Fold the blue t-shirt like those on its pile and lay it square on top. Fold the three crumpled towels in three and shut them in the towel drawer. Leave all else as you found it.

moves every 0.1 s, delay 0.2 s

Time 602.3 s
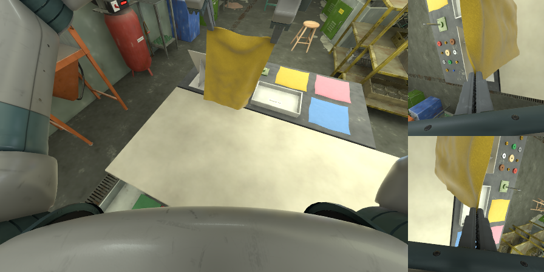C558 R559556380524583550535444575003e620514312 L506556405524583551464556425003e415518334 E500558

hold
hold
hold
hold
hold
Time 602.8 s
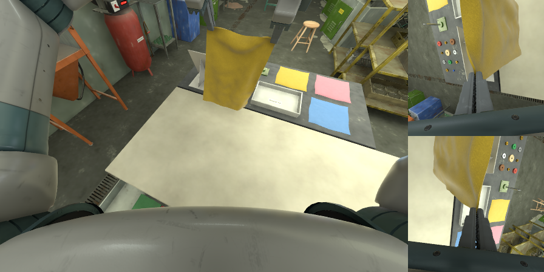C558 R559556380524583550535444575003e620514312 L506556405524583551464556425003e415518334 E500558

hold
hold
hold
hold
hold
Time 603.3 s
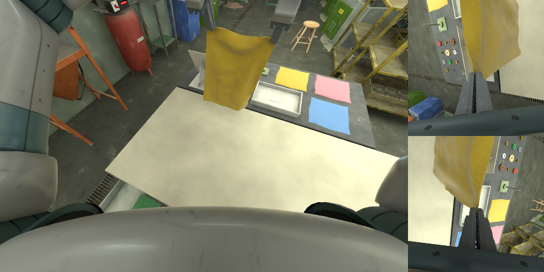C558 R559556380524583550535444575003e620514312 L506556405524583551464556425003e415518334 E500558

hold
hold
hold
hold
hold
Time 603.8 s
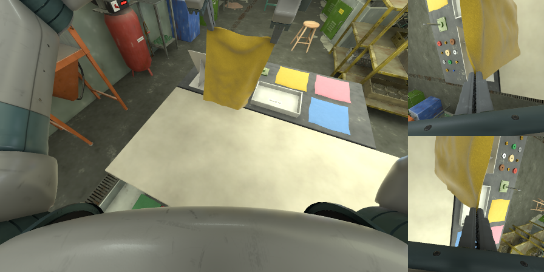C558 R559556380524583550535444575003e620514312 L506556405524583551464556425003e415518334 E500558

hold
hold
hold
R502504506502500500500 L502504505501500499500
R506510513503500499500 L506510513502500499500
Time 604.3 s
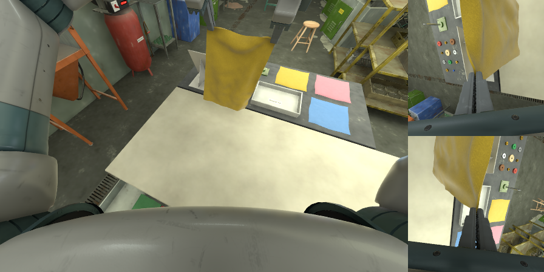C558 R559556380524583550535444575003e620514312 L506556405524583551464556425003e415518334 E500558

R511519521504500498500 L510519521504500498500
R514525526505500498500 L512525526505500498500
R514531527506500497500e504520504 L512532527507500497500
R513535525508500497500e504521504 L512535525508500497500
R509537519508500496500 L509538520508500496500
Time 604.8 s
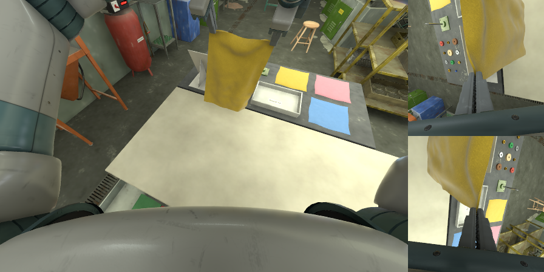C558 R563561386525581553534441573003e621518313 L509561412525581553465559427003e418523336 E500558

R506539514508500497500 L507539515508500496500
R503541507506500497500 L503541508506500497500e499528504
R501543501 L500543501
R497543493500500500500 L496542493501500500500
R493541485498500502500 L493541484498500501500
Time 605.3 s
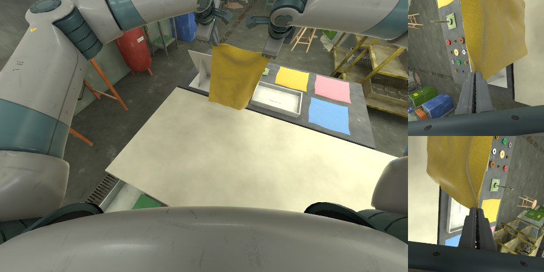C558 R567578394529574561532433567003e623528314 L513578420529574561468567433003e419535338 E500558

R487536474496500502500e499516504 L488537474496500502500
R484532465495500502500e497511504 L483532466494500502500
R481529461494500503500 L481529461494500503500
R480529460493500503500 L481528460493500503500
R481529461493500503500 L481530461493500503500
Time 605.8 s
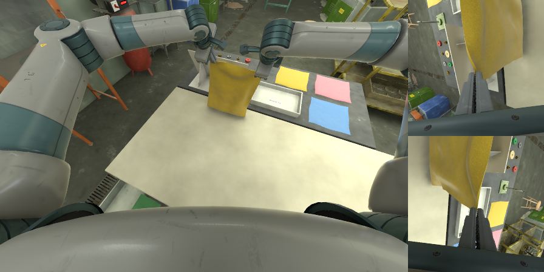C558 R564595388528576559533435569003e623536315 L510595413527576559467565431003e414543337 E500558

R482530462493500503500 L482531462493500503500
R483531463493500503500 L482531463493500503500
R483531463493500503500 L483530463493500503500
R483531462493500503500 L483531463492500503500e488509496
R483530462493500503500 L483531463493500503500
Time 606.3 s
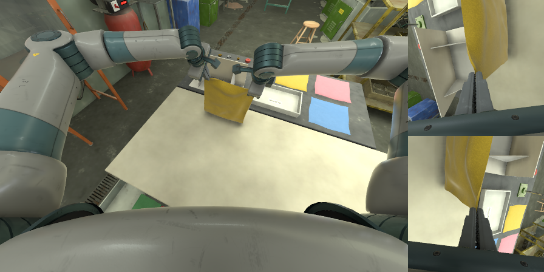C558 R557608372524582552535443574003e622541317 L502608398524582552465557426003e405548336 E500558

R483531463493500503500 L482531463493500503500
R483531463493500503500e492518506 L483531463493501503500
R483531464493500503500e491518506 L482532463493500503500
R482531463494500503500 L483532463494500503500
R482531464494500503500 L483531464494500503500
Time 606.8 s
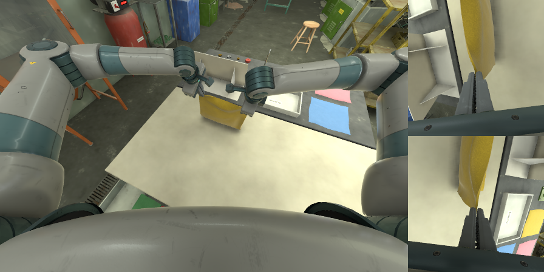C558 R550621357521588544538452579003e619549319 L495621383521588544463548421003e399552334 E500558

R483532463494500503500 L483532464494500503500
R483532464494500503500 L484531464494500503500
R484532464494500503500 L484532464494500503500
R484532464494500503500 L484532464494500503500
R484531464494500503500 L483532464494500503500
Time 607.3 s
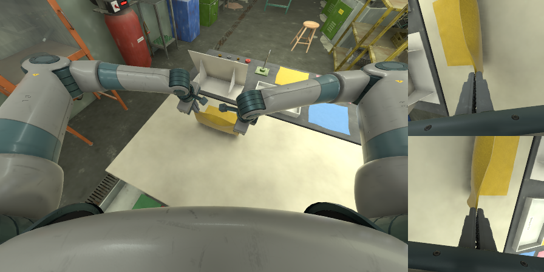C558 R542635342517592536539460583003e614560322 L488636368517592536461540417003e394559331 E500558

R484532464494500502500e485527503 L484532464494500503500
R484532464495500502500e484526503 L484532464495500502500
R483532465496500502500e482529502 L484532465496500502500
R484531465496500502500 L484532465496500502500
R484531465496500502500 L484532465496500502500
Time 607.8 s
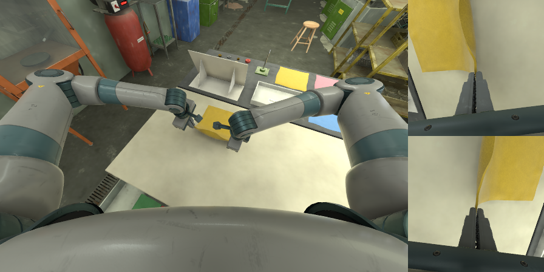C558 R536649328514595529541468586003e608572323 L481649354513595529459532414003e390567328 E500558

R485532465 L484532465496500502500
R484532465497500502500 L484532465
R484532465 L484532465497500501500
R484532465498500501500 L484532465e489520486
R485531466 L485531466499500500500
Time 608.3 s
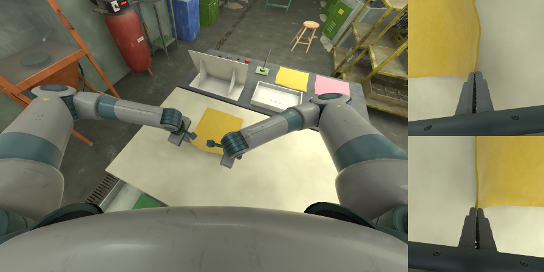C558 R529663314512596524542473587003e600586323 L475663339511596524459526413003e385576323 E500558

R486528469500499500500 L487528469501500500500
R488525472502500500500 L488525472
R490520477 L490520477502500500500
R493515482501500499500e483517495 L493515483
R496509489e489508499 L496509489
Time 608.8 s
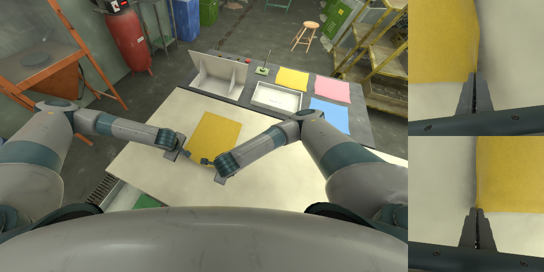C558 R523676300511597523541474587003e591601319 L469676326511597523459526413003e380586316 E500558

hold
R500501498500500500500
hold
hold
hold
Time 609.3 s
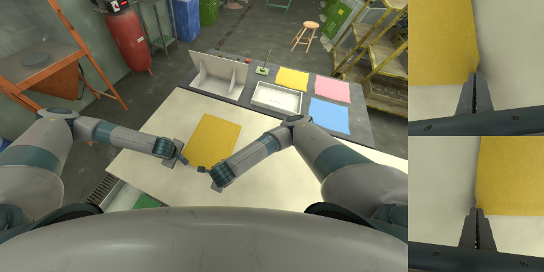C558 R521680296512596525541473587003e587606318 L467680322511596525459527413003e379590313 E500558

hold
R501500499
L501500500
hold
R501500499
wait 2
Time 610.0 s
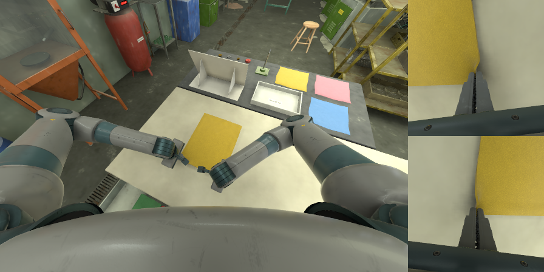C558 R521680296512596525541472587003e587606318 L467680322511596525459527413003e379590314 E500558

R501494500499500501500 L501493500
R502487501498500501500 L502486502498500500500
R503480505497500502500 L503479505497500501500
R505476508495500502500 L504476507495500502500
R507473514493500503500 L507473513493500503500
R509472518491500504500 L509472518491500504500
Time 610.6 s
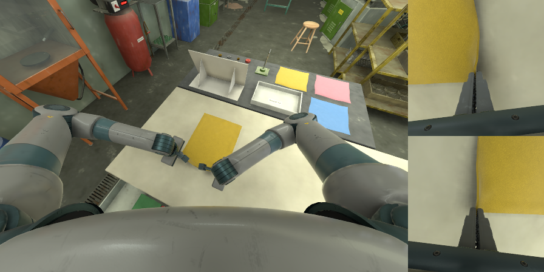C558 R521676297511597523541475588003e589604319 L467676323511597523459525413003e379587315 E500558

R511474523491500505500 L512473523490500505500
R512477526490500505500 L513476526490500505500
R513481528491500505500e536462498 L514480528490500505500
R513484530491500504500 L514484529491500504500
R514487531491500504500 L514487530491500504500
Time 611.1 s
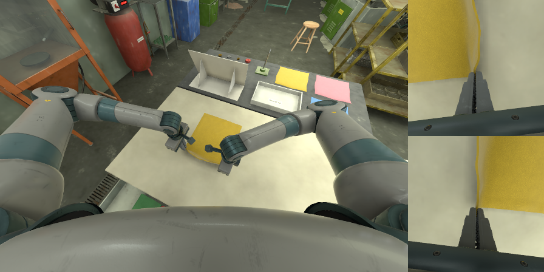C558 R525665306505599510542489590003e601590321 L471665332505599510457511410003e385576323 E500558

R515490532491500504500 L515490532492500504500
R515493533492500505500 L515492533492500504500e533489517
R515496533492501505500 L515496532492500504500
R515501533492501505500 L515500532491500504500
R515506532491500504500 L515505532491500504500
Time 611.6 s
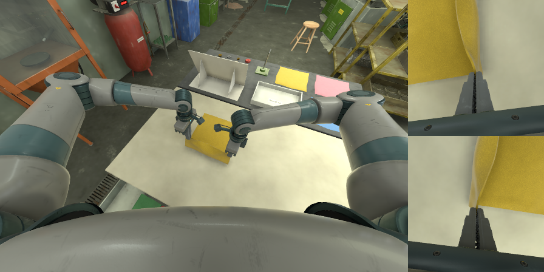C558 R531661320499600497542503591003e614578318 L477661346499600497457497410003e397570330 E500558

R514510531491500504500 L514510531491500504500
R513513530491500504500 L513514530492500504500
R512517528492500504500 L512517528492500504500
R512519527492500504500 L512519526493500504500
R511523525493500504500 L511522524493500504500
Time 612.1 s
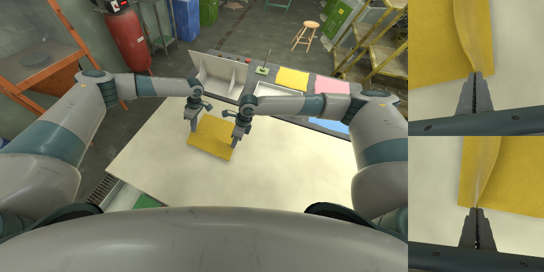C558 R538665333493598484542518589003e619575315 L483665359492598483458482411003e413571335 E500558

R510525523493500504500 L510524523494500504500
R508525520495500503500 L508525520495500503500
R507523517 L507524517
R505519513499500501500 L505520513499500501500
R503515509499500500500e489506505 L503515510
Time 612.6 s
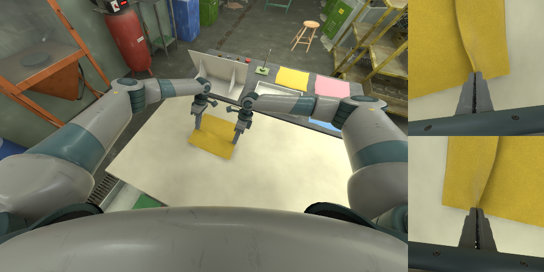C558 R542675343487596473541530586003e616580315 L488675369487595473459470414003e434579336 E500558

R502509505
L499504502
hold
hold
hold
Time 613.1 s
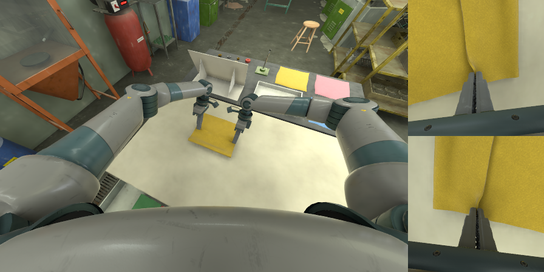C558 R544680347487595472540531586003e613583316 L489680373487595472459469414003e443584334 E500558

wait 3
L498498498
hold
hold
L499499499499500500500
hold
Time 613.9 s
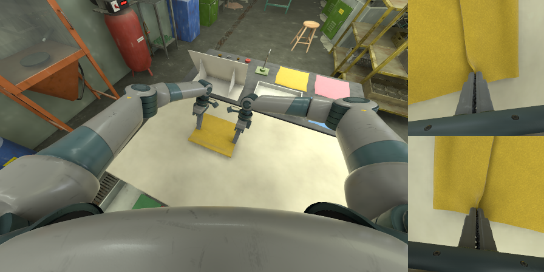C558 R544680347487595472540531586003e613583316 L489680373487595473459470414003e443584334 E500558

hold
R500499502501500500510 L500499500501500500510
R501499504502500499525 L501498503502500499525
R503498508503500498500 L502497507503500498500
R503495509505500497508 L503495509505500498508
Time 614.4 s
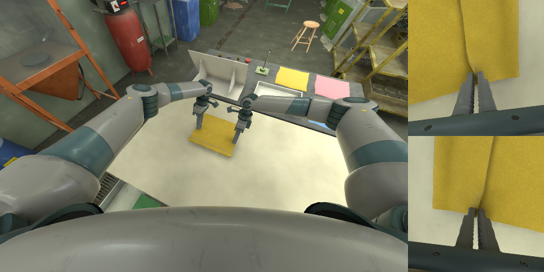C558 R544680347487595472540531586023e613583316 L489680373487595472459469414023e444584334 E500558

R503492508507500497500 L503493508507500497500e492491503
R502490505508500496503 L502490505508500496503
R501488502508500496500 L501488502508500496500
R500487501507500497500 L500488500507500496500
R500488500506500497500 L499488499506500497500
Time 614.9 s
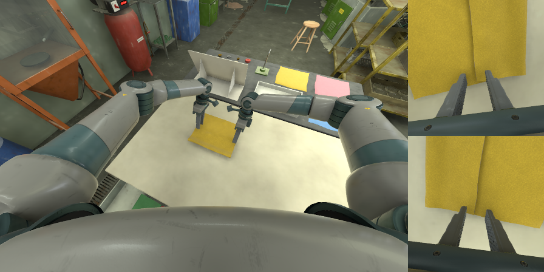C558 R545678351491598480541522588039e614581316 L491678377491598480458478412039e440581335 E500558

R500490499505500498503 L499489498504500498503
R498488495504500498500 L498488494504500498500
R495484491505500498504 L495484491505500498504
R491480484506500497500 L491481485506500497500
R488479479508500496500 L488479479507500496500
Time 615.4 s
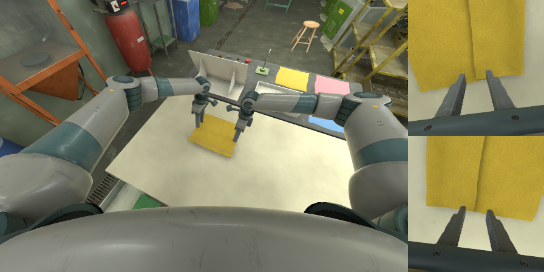C558 R545674350494599488542513590046e617578316 L491674376494599488458487410046e431577336 E500558

R486485472508500496500 L486485472508500495500
R484491468509500496503 L484491468509500495503
R482497465509500496500 L483498464509500496500e456496490
R480500463509500496500 L482500462508500496500e460498489
R480503464508500496500 L483502462507500496500
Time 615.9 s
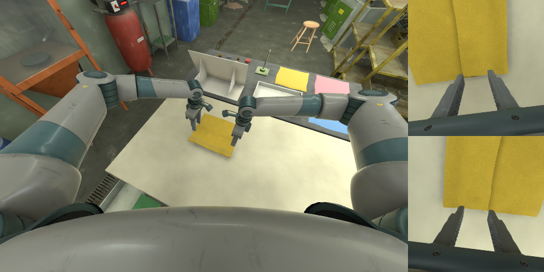C558 R540667341500600500543500590049e618575316 L486668367500600501457501410049e414572335 E500558

R482504466507500497500e480513508 L484504465506500496500
R485504471505500497500e482513507 L487505470505500497500
R488503477504500498500e485510506 L490504476504500498500
R493502485e490508503 L494502485
hold
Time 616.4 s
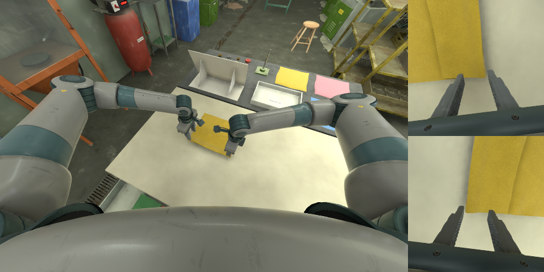C558 R533669327505599511542488590049e612580318 L479669353505599511458512410049e398573330 E500558

hold
R500500499
hold
hold
R499504500 L500504499
R499510500 L500510499
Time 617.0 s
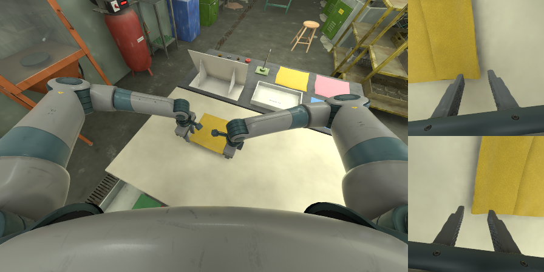C558 R532669325506599512542486590049e610582319 L478669350506599512458514410049e395573329 E500558

R498518500 L500519499
R498524500 L500524500
R499527500 L500527500
R500527500 L500527499
R500523499 L500523499
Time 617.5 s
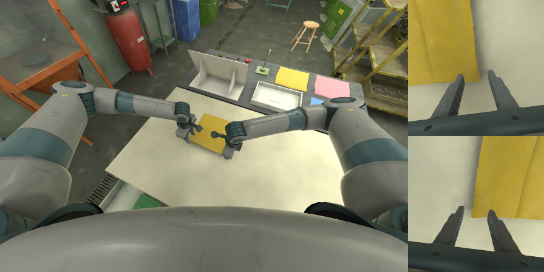C558 R531674325506599512542486590049e609586318 L478675350506599512458513410049e396577328 E500558

R500517499501500500500 L500517499
R500509501 L500509501501500499500
R501504502502500499496 L501503503502500499496
R502502504502500499500 L502502504503500499500
R503502506502500499492 L503502506503500499490
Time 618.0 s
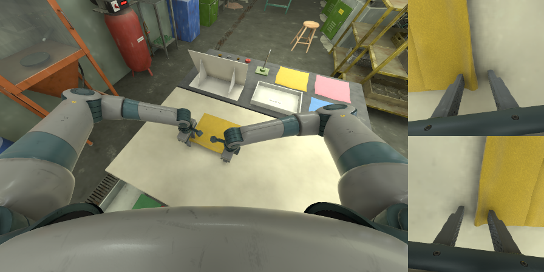C558 R531683326506599513542486590049e608591317 L478683351506599512458513410049e398582327 E500558

R503502507503500499500 L504502507503500499500
R503501507503500499492 L504501507503500499492
R504501508 L504501508503500498500
R504501506503500499491 L503500506503500498491
R504500506503500499500 L503500505
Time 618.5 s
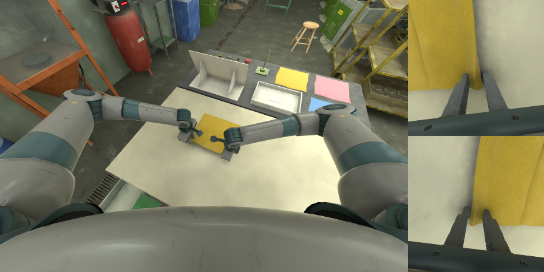C558 R532683328507599515542483589029e608591317 L479683353507599515458517411029e398583328 E500558

R503500504 L502500504503500499500
R502500503502500499500 L501500503
hold
L500500500
R500500499500500500490 L500500499500500500490
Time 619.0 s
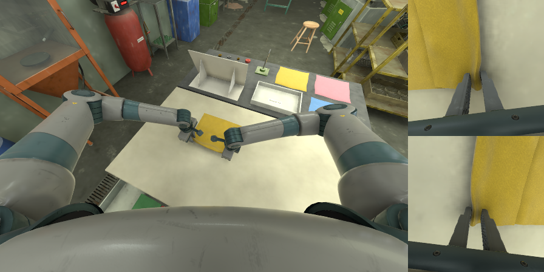C558 R533683330508598519542480589020e608591317 L480683355509598519458521412021e398583327 E500558

R500500499500500500490 L500500499500500500490
R500500499500500500495 L500500499500500500495
hold
hold
hold
